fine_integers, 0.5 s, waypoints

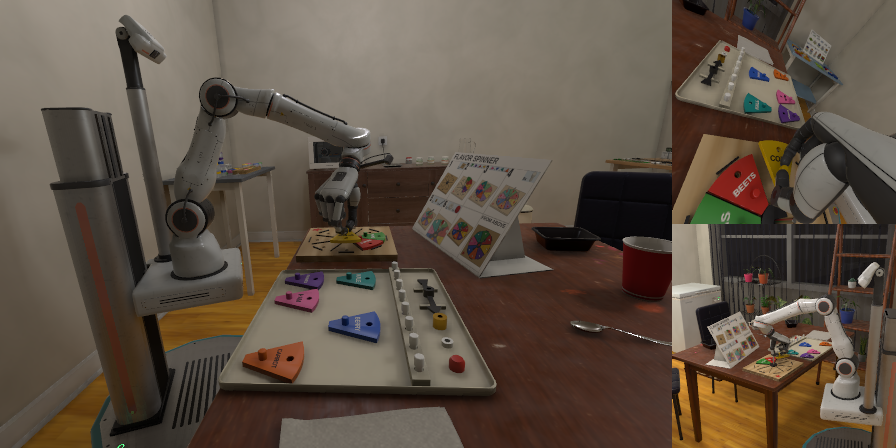R 492 -191 60, 1 -3 -100, -75 -66 1, 1, tips 24 49 154, 27 77 157, 9 64 89, -14 61 80, -31 59 73. Base. Camera 214 -1045 336, 27 93 -26, 96 -29 -4
49157,-19103,5991,28433,-12870,260,55,2434,4889,15448,2659,7708,15681,935,6439,8933,-1416,6127,7970,-3096,5921,7251,0,0,0

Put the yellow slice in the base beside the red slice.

49506,-18054,5005,28323,-13420,77,0,2532,5662,15163,2759,7007,15281,936,6449,8936,-1437,6169,7937,-3039,5916,7252,1,-1,0
